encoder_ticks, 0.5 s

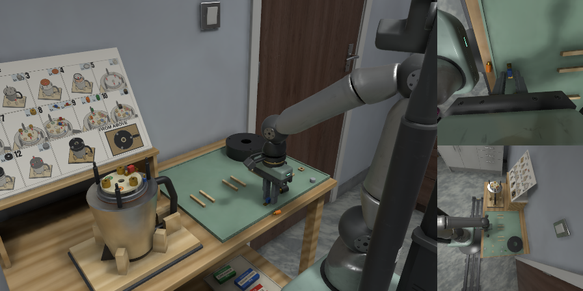R joints -35 -12 -23 139 -6 52 -74, 308 44 25, 0 0 -100, 100 1 0, 20. Torso joints 309. Base. Camera -248 683 620, 70 -56 -45, -62 -78 0
1648,1910,1786,3628,1981,2645,1202,20,309,0,0,2048

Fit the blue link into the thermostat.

1648,1908,1787,3625,1980,2649,1203,0,309,0,0,2048
